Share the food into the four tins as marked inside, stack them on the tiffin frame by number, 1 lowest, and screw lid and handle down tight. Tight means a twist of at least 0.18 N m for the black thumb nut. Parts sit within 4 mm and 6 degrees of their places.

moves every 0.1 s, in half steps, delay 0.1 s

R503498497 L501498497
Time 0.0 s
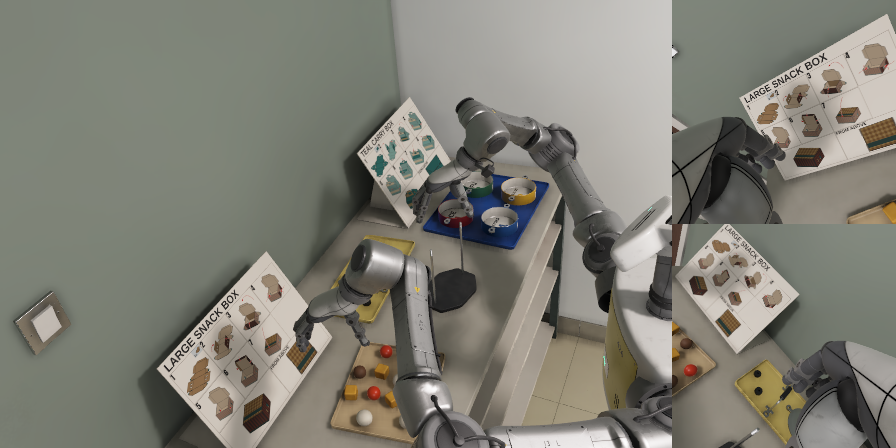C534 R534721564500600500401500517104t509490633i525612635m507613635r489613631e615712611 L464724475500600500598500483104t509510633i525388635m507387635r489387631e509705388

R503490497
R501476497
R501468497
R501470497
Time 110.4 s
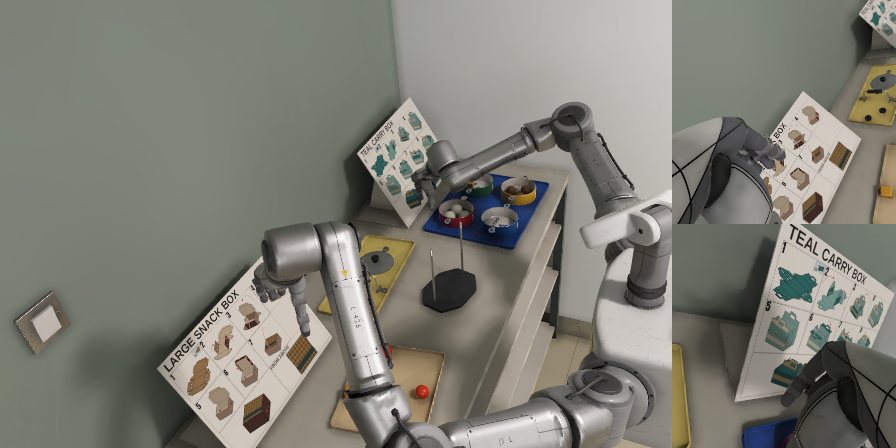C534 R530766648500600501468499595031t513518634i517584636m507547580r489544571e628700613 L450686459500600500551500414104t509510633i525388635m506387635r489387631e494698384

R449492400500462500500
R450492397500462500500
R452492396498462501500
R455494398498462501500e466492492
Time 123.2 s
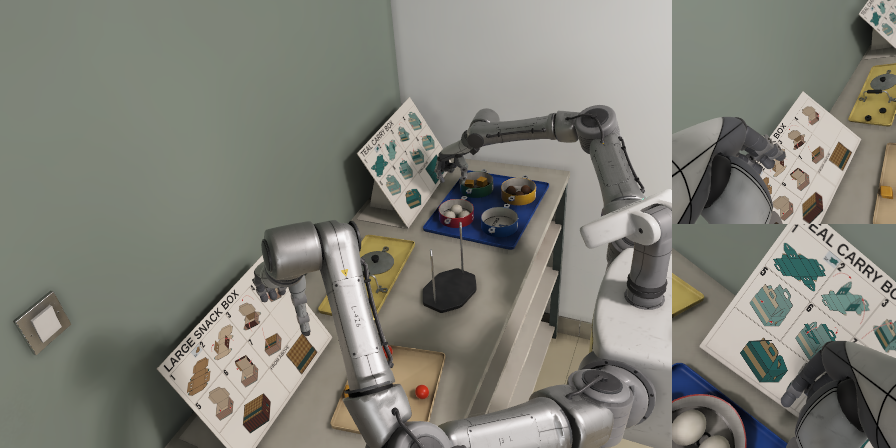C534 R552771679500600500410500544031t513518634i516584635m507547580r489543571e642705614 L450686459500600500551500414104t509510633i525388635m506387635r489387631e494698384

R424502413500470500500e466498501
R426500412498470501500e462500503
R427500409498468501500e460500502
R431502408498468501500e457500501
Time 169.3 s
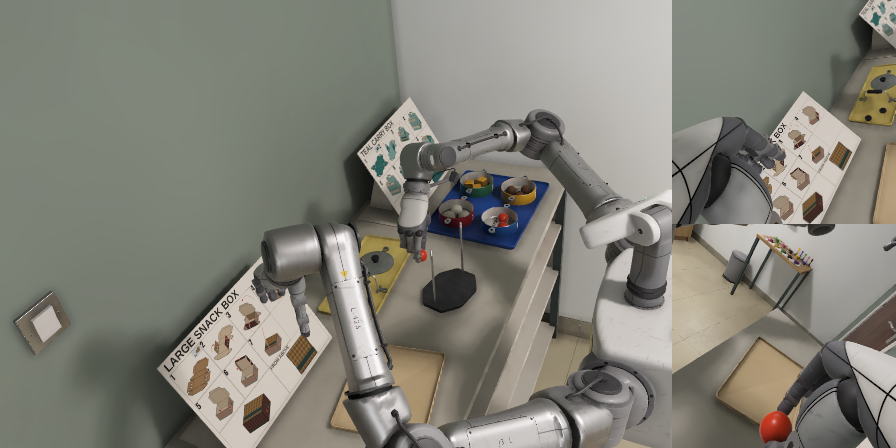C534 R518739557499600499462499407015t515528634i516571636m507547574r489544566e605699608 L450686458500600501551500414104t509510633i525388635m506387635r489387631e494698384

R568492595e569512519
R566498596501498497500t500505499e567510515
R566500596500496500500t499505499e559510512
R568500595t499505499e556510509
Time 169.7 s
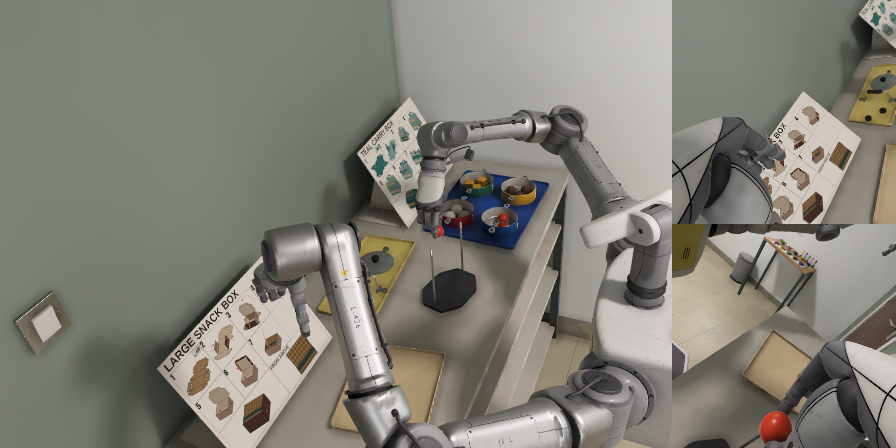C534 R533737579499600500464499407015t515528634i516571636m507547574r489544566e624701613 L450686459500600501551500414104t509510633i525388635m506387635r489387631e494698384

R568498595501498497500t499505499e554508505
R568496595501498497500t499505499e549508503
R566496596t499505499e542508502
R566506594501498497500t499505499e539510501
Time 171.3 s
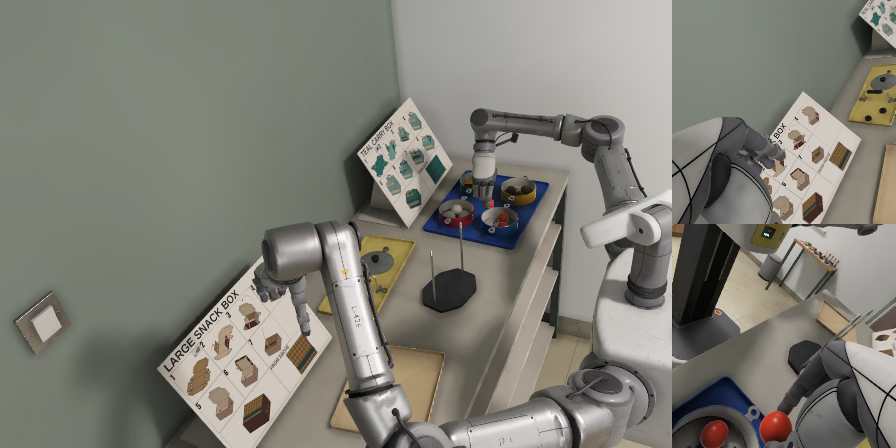C534 R579773647499600499470499405015t515528634i516571636m507547574r489544566e648715616 L450686459500600500551500414104t509510633i525388635m506387635r489387631e494698384

R517546521502500499500t499505499
R509524507t499505499
Rt499505499
Rt499505499
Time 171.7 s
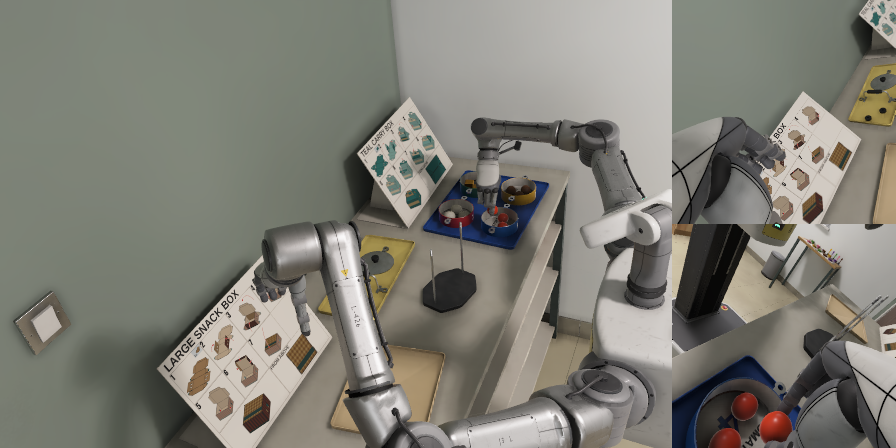C534 R582780650500600500470500405015t515528634i516571636m507547574r489544566e647717616 L450686459500600500551500414104t509510633i525388635m506387635r489387631e494698384

Rt499505499
Rt499505499
Rt499505499
R498496496t499505499
R498496494t499505499
Rt499505499
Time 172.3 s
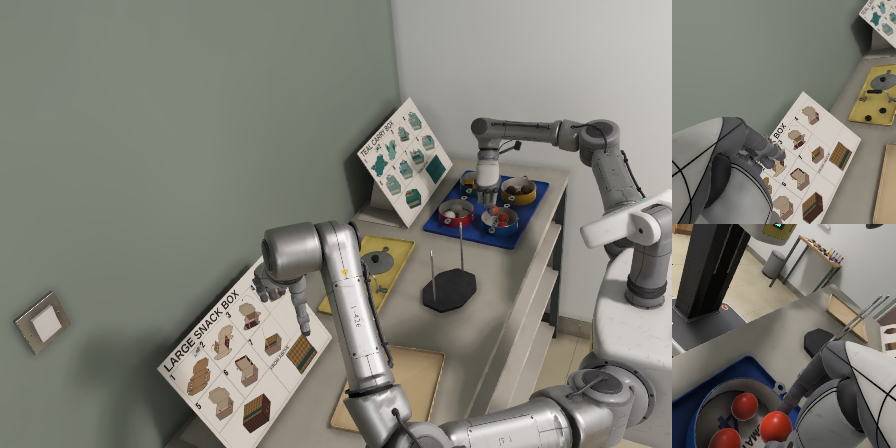C534 R581780650500600500470500405015t515528634i516571636m507547574r489544566e647717616 L450686459500600500551500414104t509510633i525388635m506387635r489387631e494698384

Rt499505499
Rt499505499
Rt499505499
R501506497t499505499
R499520498500502500500t499505499
R497534499t499505499
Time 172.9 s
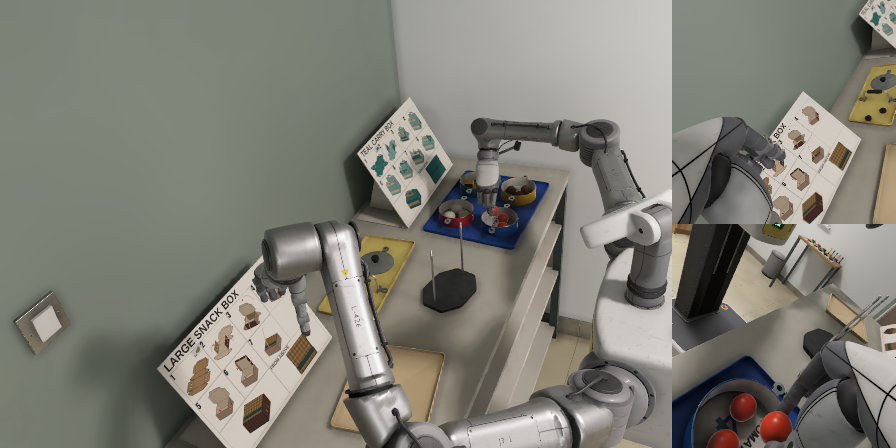C534 R581780650500600500470500405015t515528634i516571636m507547574r489544566e647717616 L450686459500600500551500414104t509510633i525388635m506387635r489387631e494698384

R500542500500502500500t499505499
R502540499t499505499
R501532497t499505499
R501518497t499505499
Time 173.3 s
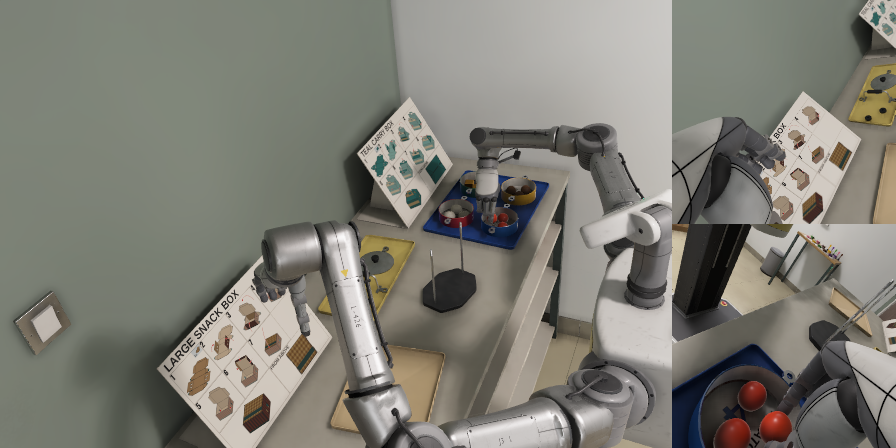C534 R581789650500600500468500405015t515528634i516571636m507547574r489544566e646720617 L450686459500600500551500414104t509510633i525388635m507387635r489387631e494698384

R501506497t499505499
Rt499505499
Rt499505499
Rt499505499
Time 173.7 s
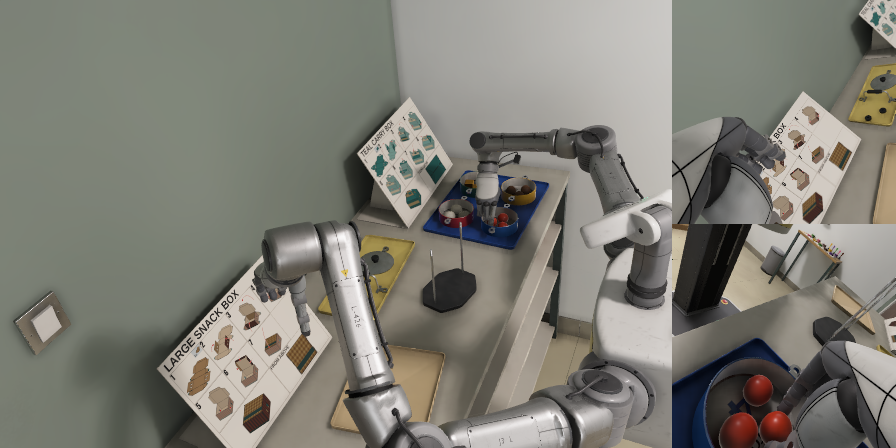C534 R581791650500600500468500405016t515527634i516571636m507547574r489544566e646721617 L450686459500600500551500414104t509510633i525388635m507387635r489387631e494698384

Rt499502500i500497500
R501496497t500499500i500499500
R501494497i500501500
hold
R501488497t500499500i500502500
R501478497
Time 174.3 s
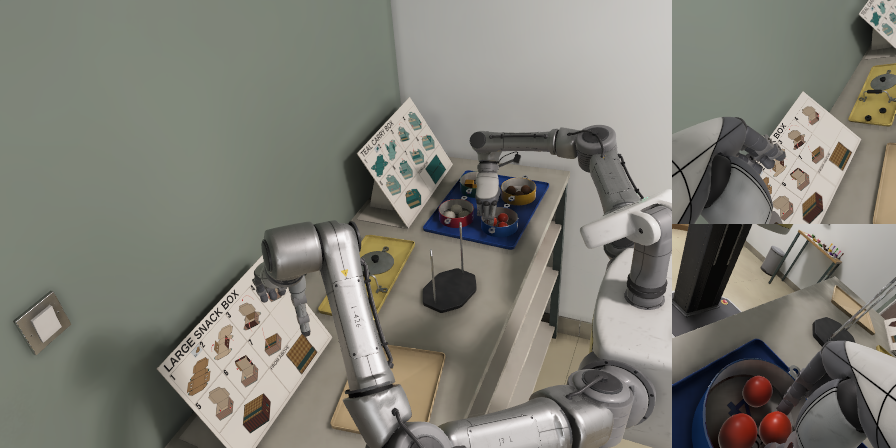C534 R581790650500600500468500405018t515526634i517573636m507547574r489544566e646721617 L450686459500600500551500414104t509510633i525388635m506387635r489387631e494698384

R501460497t499495500i500506500m500500501r500500501
R499444498t499493500i500509500m500500502r500499503
R501440497t499493500i500509500m500499504r500499504
R502450499t500496500m500500505r500499504e493482499
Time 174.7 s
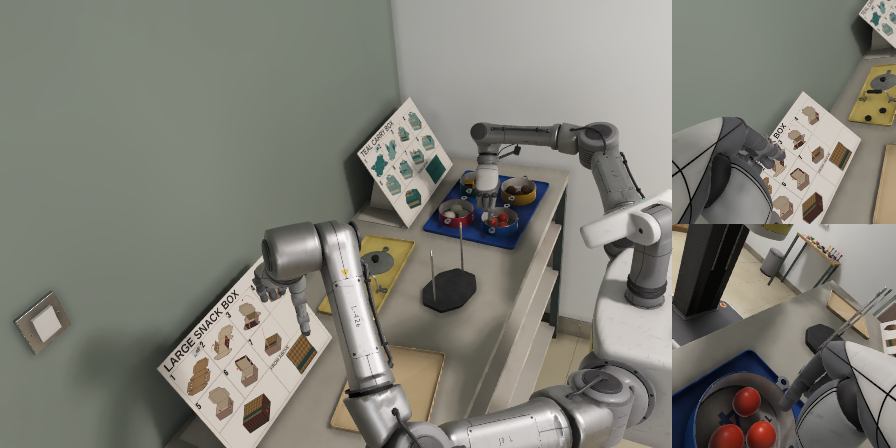C534 R581781650500600500468500405028t513520634i517581636m507547576r489543569e647718617 L450686459500600500551500414104t509510633i525388635m506387635r489387631e494698384

R501462497
R499472498
R501482497
hold
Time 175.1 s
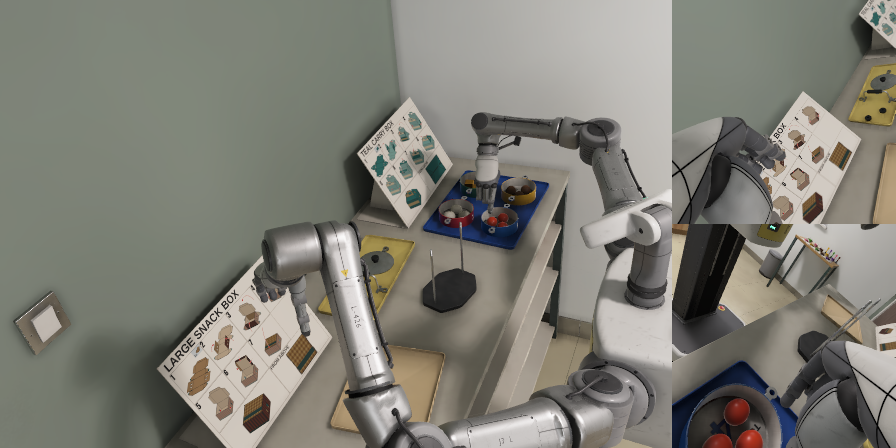C534 R581775650500600500468500405031t513518634i517583636m507547580r489543571e647716616 L450686459500600500551500414104t509510633i525388635m507387635r489387631e494698384

hold
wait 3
Rt499493501i500510499m500501506r500500502
Rt496475499i502525495m498515525r499503517
Rt494455490i505543487m498551541r498529544
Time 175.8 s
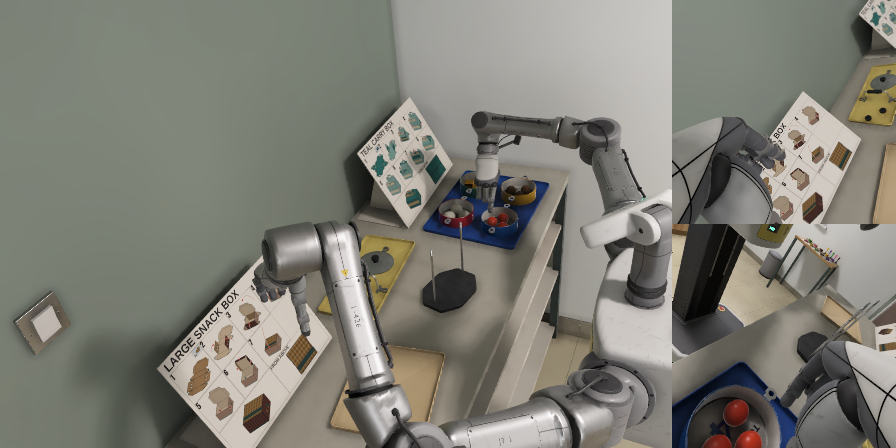C534 R581775650500600500468500405038t513514635i517589635m507548584r489543572e647716616 L450686459500600500551500414104t509510633i525388635m506387635r489387631e494698384

Rt494454483i508545480m500584528r497576544
Rt496468484m502574508r499589520
Rt499486489i504517488r502565496
Rt500495494i501507494m501518491
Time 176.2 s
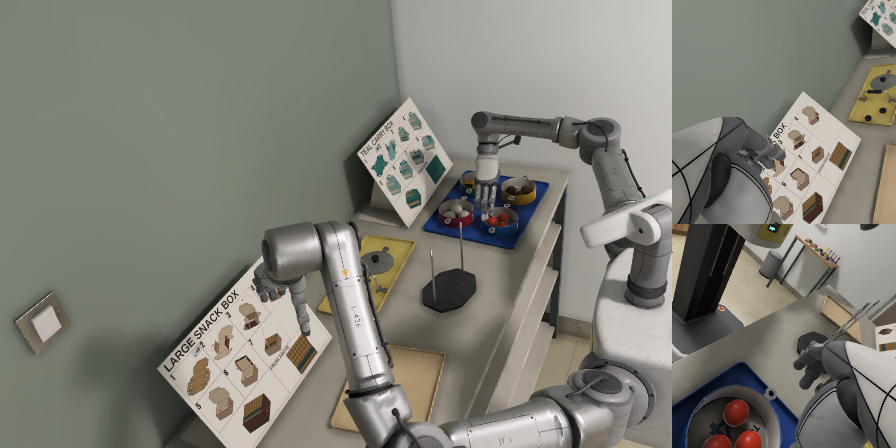C534 R581775650500600500468500405104t506466621i524636617m506625621r486610622e647716616 L450686459500600500551500414104t509510633i525388635m506387635r489387631e494698384

Rt500497496r502513492
Rm500505497r500508495
B500493499
B500479499
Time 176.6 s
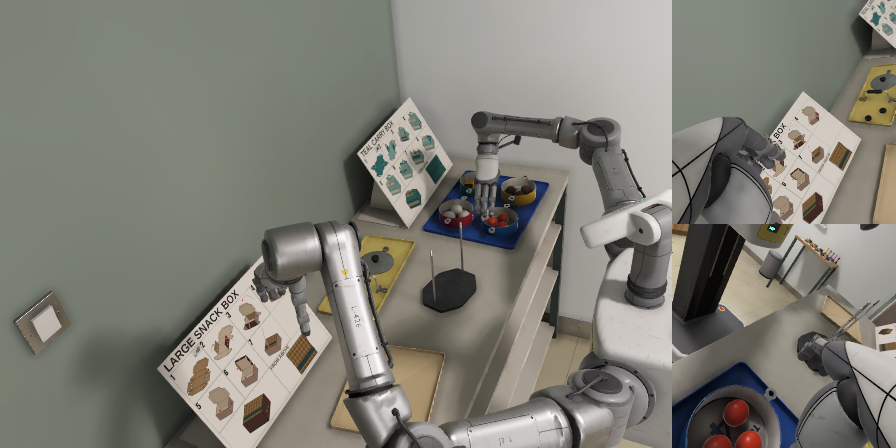C534 R581775650500600500468500405104t506461615i525643612m507642612r489643609e648716617 L450686459500600500551500414104t509510633i525388635m506387635r489387631e494698384

B500463499
B500453498
B500452497
B500460498
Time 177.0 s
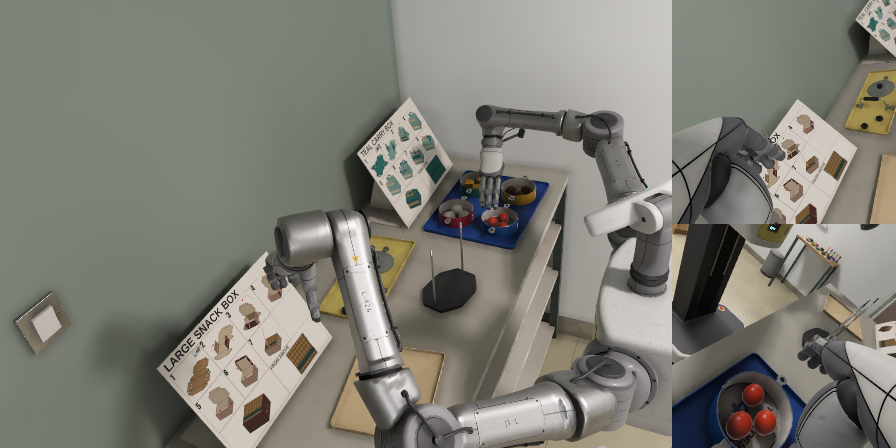C534 R590775664500600500468500405104t506461615i525643612m507643612r488643608e657716632 L458686474500600501550500414104t509510633i525388635m507387635r489387631e502698400

B500475499
hold
hold
hold
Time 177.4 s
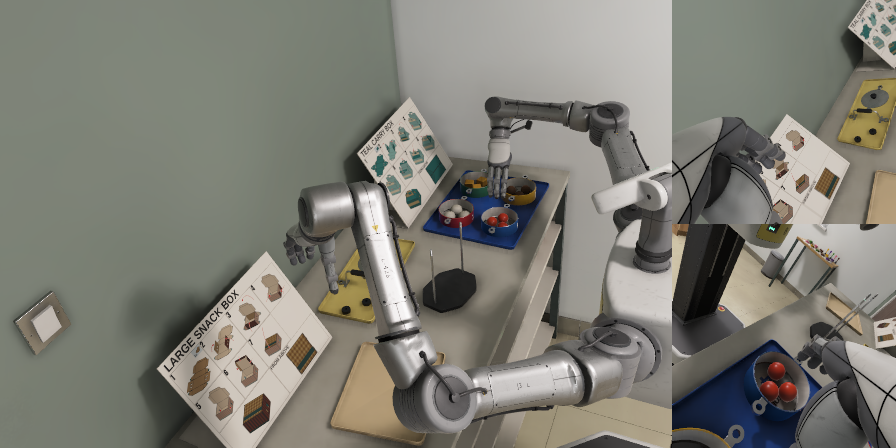C534 R595775672500600500468500405104t506461615i525643612m507643612r488643608e661715637 L463686482500600500550500414104t509510633i525388635m507387635r489387631e506698406

hold
hold
hold
hold
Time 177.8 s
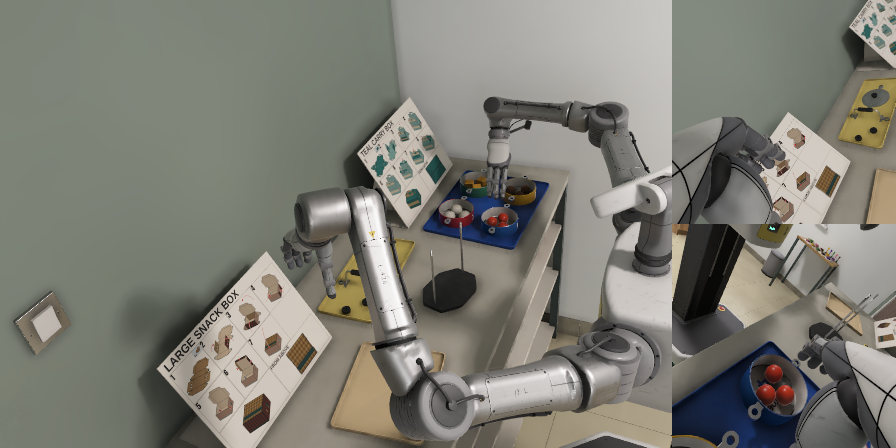C534 R595775671500600500467500405104t506461615i525643612m507643612r488643608e660716637 L462686481500600500550500414104t509510633i525388635m507387635r489387631e505698406

hold
hold
hold
R497482497500504500500i500498502m500499502r500498502
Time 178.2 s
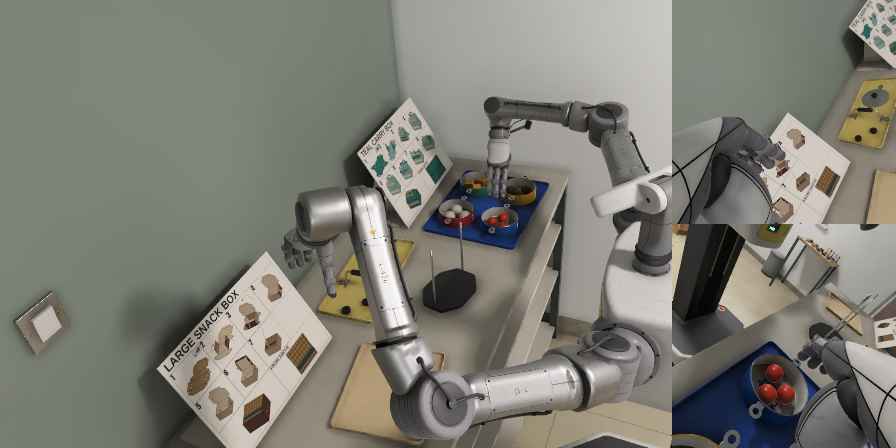C534 R595775671500600500468500405104t506461615i525643612m507643612r488643608e660716637 L462686481500600500550500414104t509510633i525388635m506387635r489387631e506698406

R490464496500510500500t500503502i500495505m500495505r500494505
R474462494500520500500t501507505i500492508m500492508r500491508
R459472491500530500500t501508508i500490509m500490509r500490509
R450486490500536500500t501512509i500489509m500489509r500490509
